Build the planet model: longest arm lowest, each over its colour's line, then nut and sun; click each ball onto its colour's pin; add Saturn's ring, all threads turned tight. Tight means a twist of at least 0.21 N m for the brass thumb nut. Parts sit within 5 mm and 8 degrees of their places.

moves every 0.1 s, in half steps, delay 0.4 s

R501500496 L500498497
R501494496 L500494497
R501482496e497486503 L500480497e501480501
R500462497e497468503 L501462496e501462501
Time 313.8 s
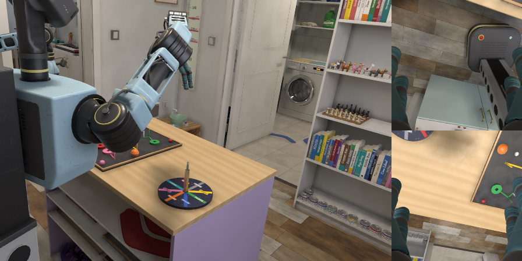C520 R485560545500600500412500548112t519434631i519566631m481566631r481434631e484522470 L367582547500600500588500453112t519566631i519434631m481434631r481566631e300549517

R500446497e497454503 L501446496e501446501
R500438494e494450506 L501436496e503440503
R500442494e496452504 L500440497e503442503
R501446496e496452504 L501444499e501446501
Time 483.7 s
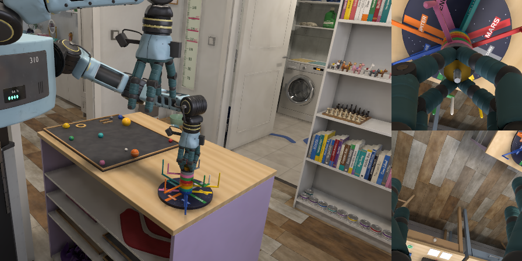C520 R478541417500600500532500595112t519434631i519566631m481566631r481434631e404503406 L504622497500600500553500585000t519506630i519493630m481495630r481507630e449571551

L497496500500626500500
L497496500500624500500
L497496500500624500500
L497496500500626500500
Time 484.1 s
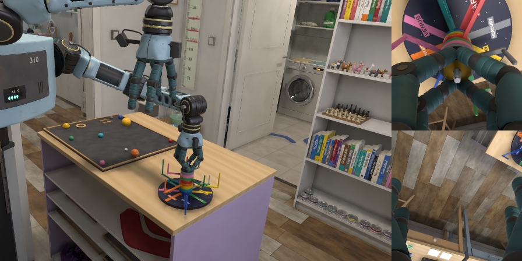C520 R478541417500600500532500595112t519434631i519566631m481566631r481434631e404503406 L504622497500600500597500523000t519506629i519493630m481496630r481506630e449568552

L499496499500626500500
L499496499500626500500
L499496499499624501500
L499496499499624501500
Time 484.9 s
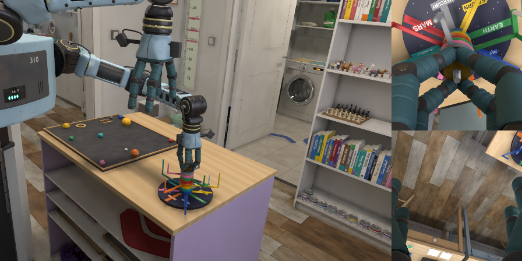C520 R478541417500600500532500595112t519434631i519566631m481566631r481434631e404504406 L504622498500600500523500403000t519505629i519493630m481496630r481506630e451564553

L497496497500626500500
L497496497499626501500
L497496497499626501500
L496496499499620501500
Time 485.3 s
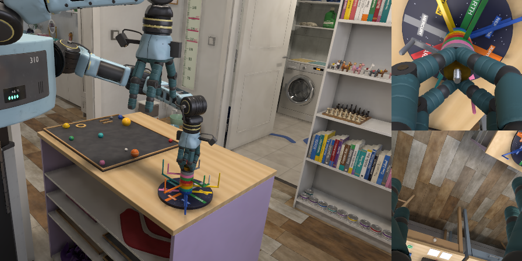C520 R478541417500600500532500595112t519434631i519566631m481566631r481434631e404504406 L504622498500600500447500415000t519505629i519493630m481497630r481507630e451562553

L496496499500586500500
L496496499500544500500
hold
hold
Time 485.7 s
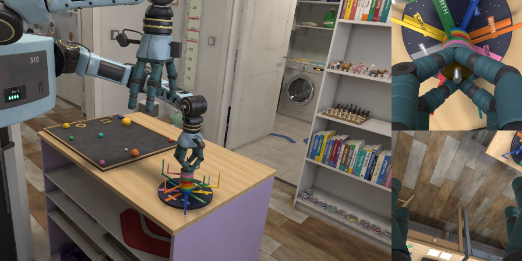C520 R478541417500600500532500595112t519434631i519566631m481566631r481434631e404503406 L504622498500600500403500477000t519504629i519493630m481498629r481507630e452561554

hold
L496496499500540500500
L496496499500572500500
L496496499500566500500
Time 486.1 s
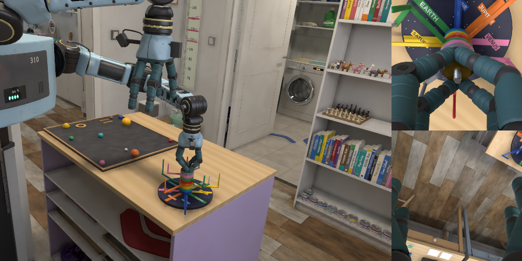C520 R478541417500600500532500595112t519434631i519566631m481566631r481434631e404503406 L504622498500600500400500496000t519504629i519493630m481498629r481507630e452560554

hold
hold
hold
L496496499500502500500
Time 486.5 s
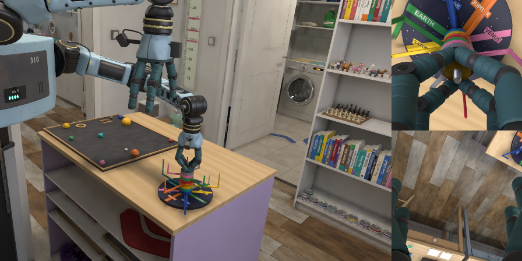C520 R478541417500600500532500595112t519434631i519566631m481566631r481434631e404503406 L504622498500600500403500526000t519504629i519493630m481498629r481507630e452560554

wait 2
L496496499501522499500
L496496499501540499500
L496496499500538500500
hold
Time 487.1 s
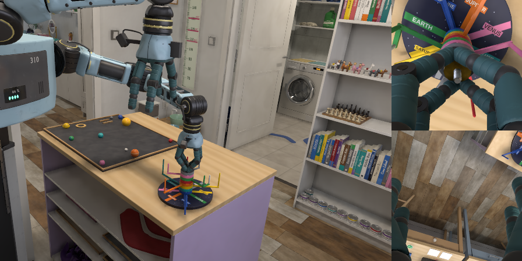C520 R478541417500600500532500595112t519434631i519566631m481566631r481434631e404503406 L504622498500600500405500530000t520503628i519492630m481499629r481507630e452560554

hold
hold
hold
L496494499501470499500
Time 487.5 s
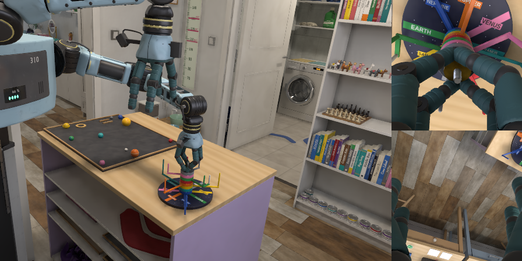C520 R478541417500600500532500595112t519434631i519566631m481566631r481434631e404503406 L504622498500600500412500547000t520503628i519493630m481499629r481507630e452559554

L496494499501444499500t499497499
L496494499500448500500t499501500i500506497m500501498r500495497
L496496499500472500500t499508501i500495500m500492500r500505500
L496496499t499512501i500488501m500486501r500512501
Lt499512502i500486502m500486502r500514503
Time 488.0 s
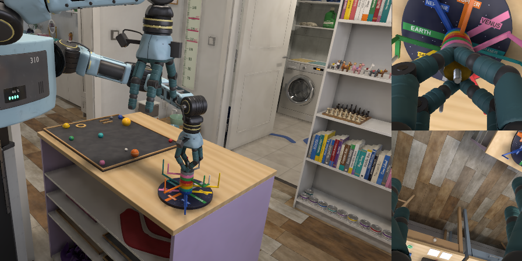C520 R478541417500600500532500595112t519434631i519566631m481566631r481434631e404503406 L504622498500600500408500539000t520504629i519493630m481498629r481507630e452560554

Lt500509502i500487502m500487502r500513502
Lt500503501i500494501m500494501r500507501
Li500499500m500499500r500502500
L497498500500492500500t500499500i500502500r500498500
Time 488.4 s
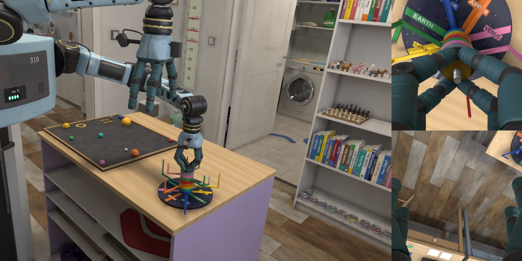C520 R478541417500600500532500595112t519434631i519566631m481566631r481434631e404503406 L504622497500600500402500522014t519516630i519486630m481486630r481514630e452560554

L497498500500456500500m500502500
L497498500500414500500e497514494
L497498500500386500500
L497498500501376499500
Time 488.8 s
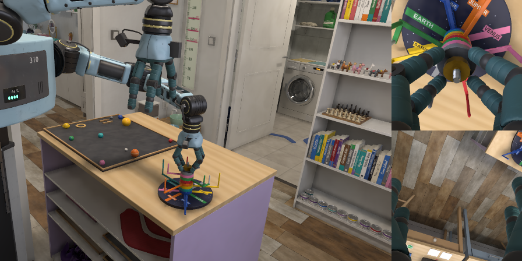C520 R478541417500600500532500595112t519434631i519566631m481566631r481434631e404504406 L504622497500600500402500522023t519519632i519480631m481480631r481520631e452560554

L497498500501374499500
L497498500501374499500
L499498499500374497500
L496500499499374499500t500494500i500505500m500506500r500495500
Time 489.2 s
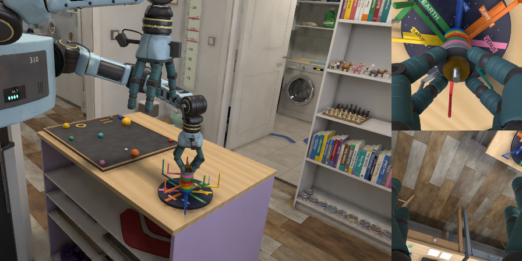C520 R478541417500600500532500595112t519434631i519566631m481566631r481434631e404503406 L504622497500600500408500460020t519518632i519482631m481482631r481518631e451562554

L496498499500374500500
L497498500500382500500t500494500i500505500m500506500r500495500
L499498499501418499500t500494500i500505500m500506500r500494500
Lt500494500i500505500m500506500r500495500
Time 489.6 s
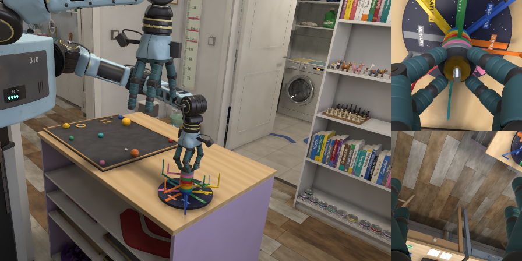C520 R478541417500600500532500595112t519434631i519566631m481566631r481434631e404503406 L504622497500600500455500411020t519518632i519482631m481482631r481518631e451563553

L497498500500488500500t500494500i500505500m500503500r500494500
Lt500499499i500501500m500501499r500494500
Lt500496498i500504498m500506497r500497498
L497500500t500492496i500509496m500512495r500493496
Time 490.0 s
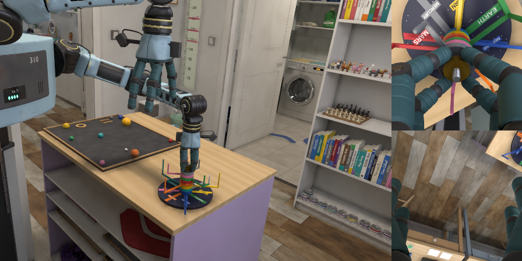C520 R478541417500600500532500595112t519434631i519566631m481566631r481434631e404503406 L504622497500600500517500402006t519511632i519488631m481489632r481512631e450564553

Lt500490496i500513494m500515494r500489494
L497498500500504500500t500492497i500510496m500512496r500491496
L497498500500530500500m500511496r500491496
L499498499500556500500t499495498i500510496m500511495r500489495
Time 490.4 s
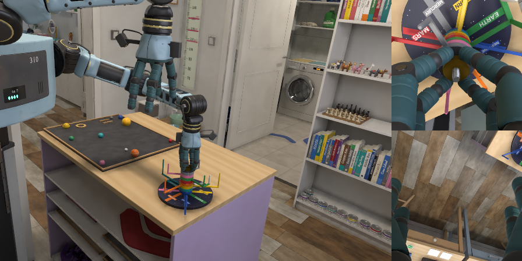C520 R478541417500600500532500595112t519434631i519566631m481566631r481434631e404503406 L504622497500600500520500402004t519509632i519489631m481489632r481509632e450564553

L497498497500576500500t499494497i500512495m500512494r500488494
L497498497500578500500i500513494m500512494r500488494
L497496497500556500500
Lt498496498r500488495
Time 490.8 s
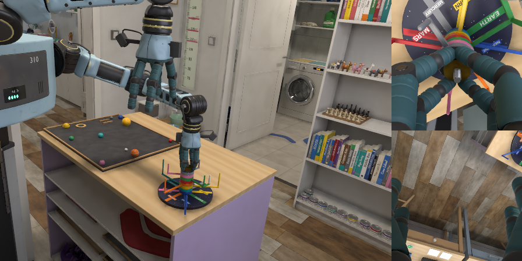C520 R478541417500600500532500595112t519434631i519566631m481566631r481434631e404503406 L504622498500600500510500400000t520504630i519491631m481493631r481509631e451564553

hold
hold
hold
L497496497500540500500
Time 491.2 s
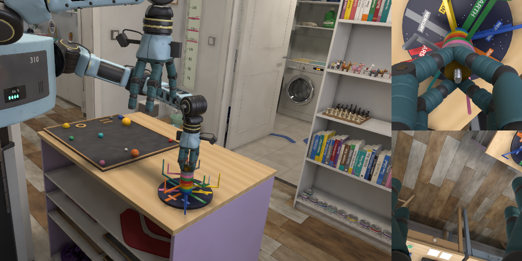C520 R478541417500600500532500595112t519434631i519566631m481566631r481434631e404503406 L504622498500600500470500405000t520503629i519491631m481495630r481508630e451563553

L497496497500572500500
L497496497499566499500
hold
hold
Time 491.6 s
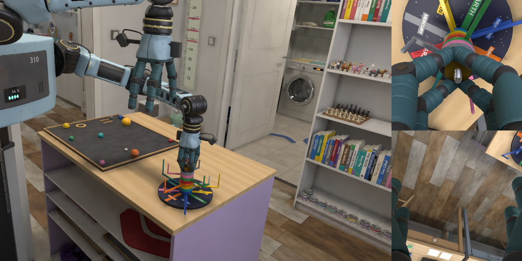C520 R478541417500600500532500595112t519434631i519566631m481566631r481434631e404503406 L504622498500600500467500406000t520502629i519491631m481495630r481508630e451563553

hold
hold
hold
hold
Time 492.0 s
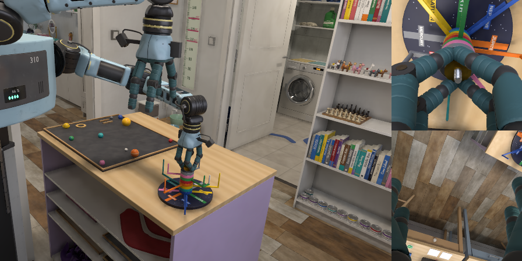C520 R478541417500600500532500595112t519434631i519566631m481566631r481434631e404503406 L504622498500600500438500422000t520502629i519491631m481495630r481508630e451562554

L496496496500540500500
L496496496500572500500
L496496499500566500500
hold
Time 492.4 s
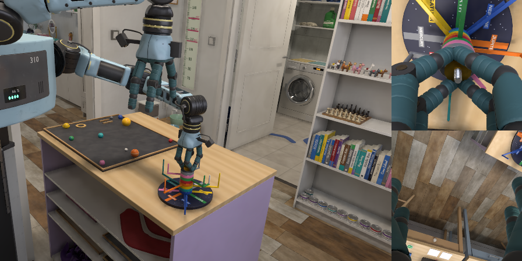C520 R478541417500600500532500595112t519434631i519566631m481566631r481434631e404503406 L504622498500600500438500422000t520503629i519491631m481495630r481507630e451562554

Lt498496499
hold
L497496497
L497496497501504499500
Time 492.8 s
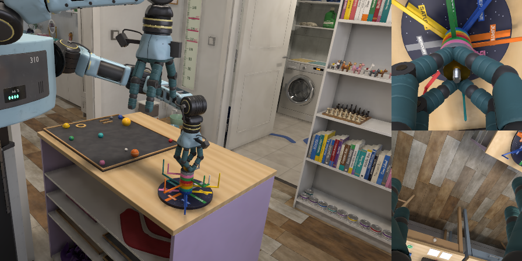C520 R478541417500600500532500595112t519434631i519566631m481566631r481434631e404503406 L504622498500600500416500446000t520501628i519492630m481498629r481506630e451562554

L497496497501522499500
L499496499500540500500
L499496499500536500500
hold
hold
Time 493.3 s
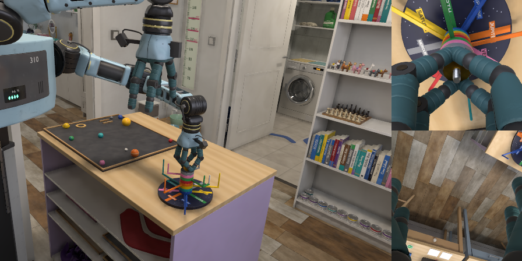C520 R478541417500600500532500595112t519434631i519566631m481566631r481434631e404503406 L504622498500600500414500449000t520500629i519492630m481498629r481506630e451562554

hold
L497496497500522500500
L497496497500540500500
L497496497500536500500
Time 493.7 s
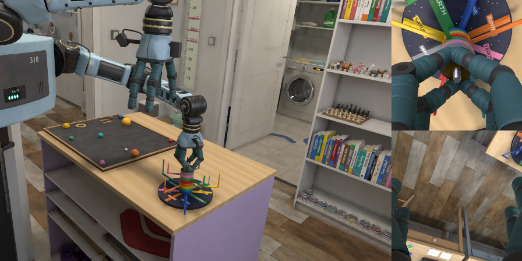C520 R478541417500600500532500595112t519434631i519566631m481566631r481434631e404503406 L504622498500600500406500465000t520500629i519492630m481500628r481507630e451561554

L497496497500520500500
hold
hold
hold
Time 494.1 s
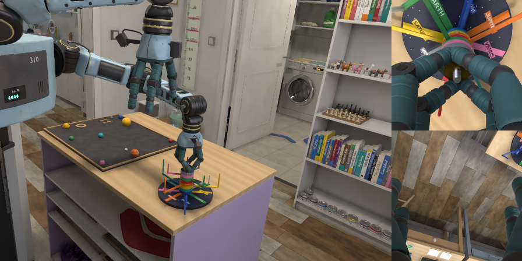C520 R478541417500600500532500595112t519434631i519566631m481566631r481434631e404503406 L504622498500600500402500478000t520499629i519492631m481500628r481508631e451561554

L496496499500522500500
L496496499500540500500
L496496499500538500500
Li500514494m500503499
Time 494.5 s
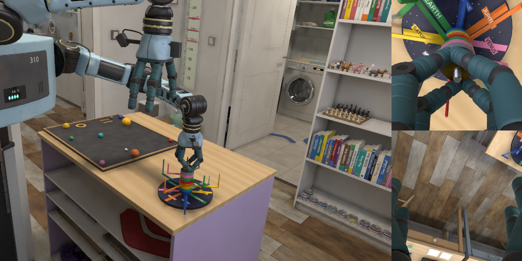C520 R478541417500600500532500595112t519434631i519566631m481566631r481434631e404503406 L504622498500600500401500483000t520499628i519491631m481501627r481509631e451561554

Lt499500500i500516493m500503499r500483492
Li500517493
Lm500503499
L497500497500496500500r500482492
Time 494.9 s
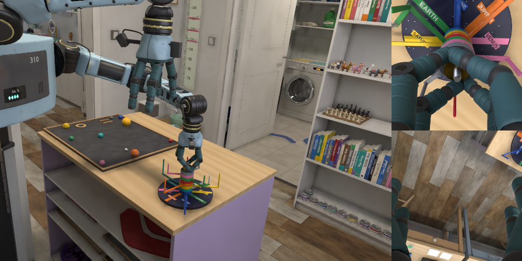C520 R478541417500600500532500595112t519434631i519566631m481566631r481434631e404503406 L504622498500600500400500501000t520497627i519489632m481503626r481511632e451561554

L497500497500470500500
L497500497500446500500
L496500499500452500500t499505502i500510495m500498501r500489495
Lt499513503i500498498m500488503r500501498
Lt499518503i500490500m500482504r500509500
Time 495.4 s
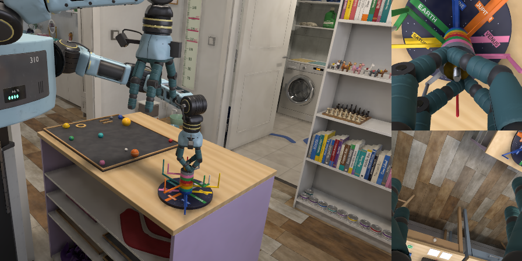C520 R478541417500600500532500595112t519434631i519566631m481566631r481434631e404503406 L504621498500600500400500500000t520497627i519489632m481503626r481512632e451561554

Lt499519503i500489500m500481504r500511500
Lt499519503i500490500m500478504r500511500
Lt499510501i500495500m500479504r500505500
Lt499501500i500499500m500489501r500501500
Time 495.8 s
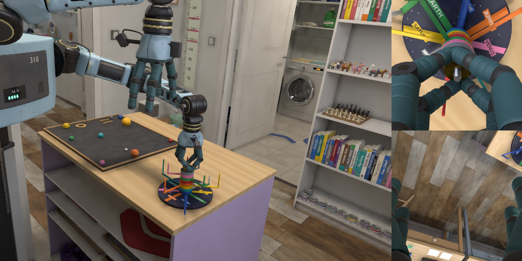C520 R478541417500600500532500595112t519434631i519566631m481566631r481434631e404503406 L504621498500600500403500476000t520504628i519489630m481498627r481511631e451561554

L499498499500492500500t500499500m500499500
L497498500501458499500t500495498i500505498m500509498r500494498
L497498500501418499500t500497500i500501500m500505500r500499500
L497498500500392500500t500498500i500501500m500501500r500498500
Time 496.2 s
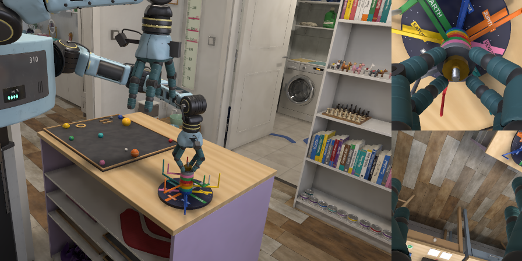C520 R478541417500600500532500595112t519434631i519566631m481566631r481434631e404504406 L504622497500600500403500476025t519522631i519481631m481478631r481520631e451561554

L497498500500382500500t500496499i500505499m500504499r500495499
L497498500500380500500t500496500i500503500m500504500r500496500
L497498500501386499500i500503501
L497498500501422499500t500497501i500502501m500503501r500497501
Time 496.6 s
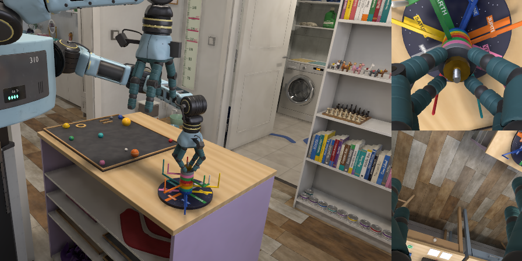C520 R478541417500600500532500595112t519434631i519566631m481566631r481434631e404503406 L504622497500600500416500446019t519518631i519483630m481481631r481517630e451562553

L496498499500462500500t500496501i500503501m500504501r500497501
Lt500496500i500504500m500504500r500496500
Lt500495500i500505500m500505500r500495500
Lt500494500i500505500m500505500r500495500
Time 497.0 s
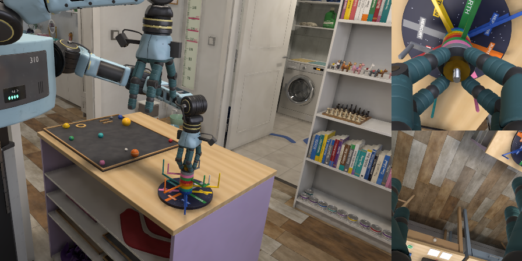C520 R478541417500600500532500595112t519434631i519566631m481566631r481434631e404503406 L504622497500600500472500404012t519514631i519486631m481485631r481513630e451563553

Li500506500m500505500r500495500
Lt500495500i500506500m500505500r500495500
L497500500501504499500t500497499i500504499m500503499r500497499
L497500500501528499500t500493497i500509496m500508496r500492496
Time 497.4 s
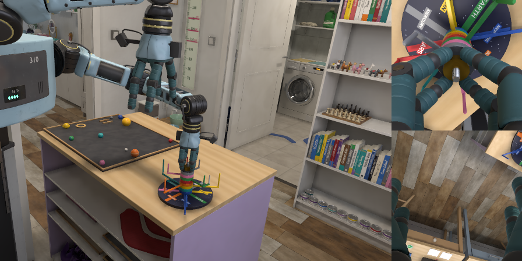C520 R478541417500600500532500595112t519434631i519566631m481566631r481434631e404503406 L504622497500600500482500402005t519510631i519489631m481489631r481509631e451563553

L497500500500556500500t500490495i500514493m500514494r500487494
L497498500500576500500t500489495i500516492m500515493r500485493
L497498500500578500500t499492496i500513494m500511495r500488494
L499498499500554500500t499495498i500512495m500507497r500489495
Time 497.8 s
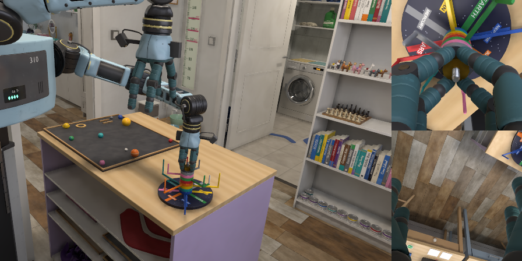C520 R478541417500600500532500595112t519434631i519566631m481566631r481434631e404503406 L504622497500600500479500402000t519507632i519491632m481491632r481507632e451563553

L499498499t499496498i500514494m500507496r500487494
Li500515493m500507496r500485493
Lt498498499i500517492r500483492
L497498497500502500500r500483492
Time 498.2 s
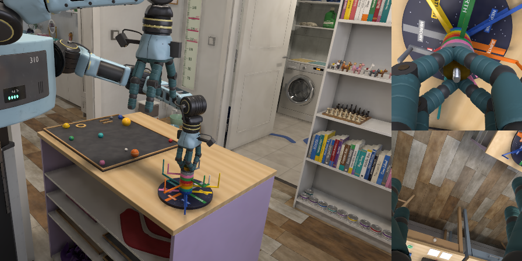C520 R478541417500600500532500595112t519434631i519566631m481566631r481434631e404503406 L504622498500600500440500420000t520498628i519491632m481498629r481507632e451562554

hold
hold
L497498497500522500500
L497498497500540500500
L497500497500536500500
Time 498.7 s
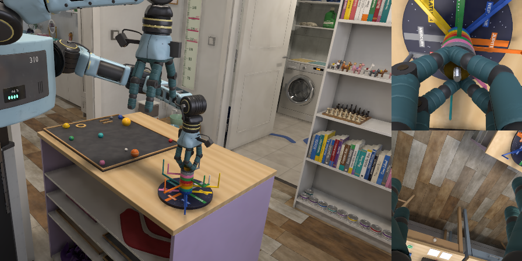C520 R478541417500600500532500595112t519434631i519566631m481566631r481434631e404504406 L503622498500600500435500424000t520498628i519490632m481499629r481509632e451562554

L497500497500520500500
hold
hold
hold
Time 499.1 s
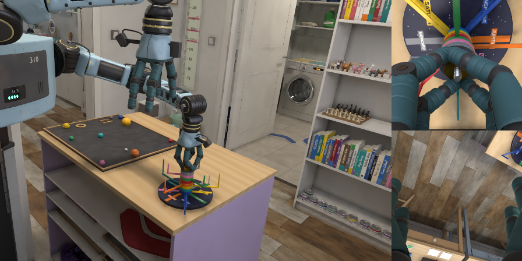C520 R478541417500600500532500595112t519434631i519566631m481566631r481434631e404504406 L504622498500600500423500436000t520496627i519488633m481499629r481509632e451561554

L496500496500522500500
L496500496500540500500
L496500496501538501500
L494500494m500509496
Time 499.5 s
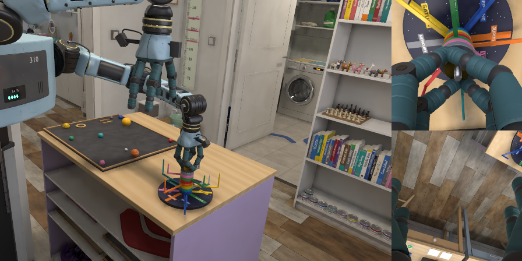C520 R478541417500600500532500595112t519434631i519566631m481566631r481434631e404504406 L504621498501600500421500438000t520496627i519488633m481499629r481509632e451561554

hold
hold
hold
L494500494499522501500
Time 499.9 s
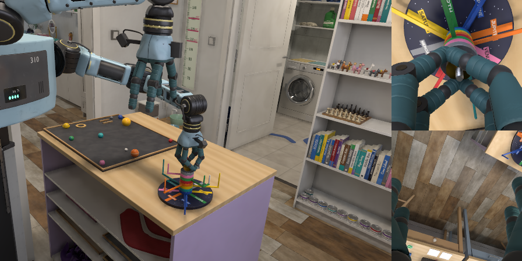C520 R478541417500600500532500595112t519434631i519566631m481566631r481434631e404503406 L504621498500600500412500453000t520496626i519488633m481499628r481506631e451561554

L494500494499540501500
L493500496500536500500
L493500496500520500500
hold
hold
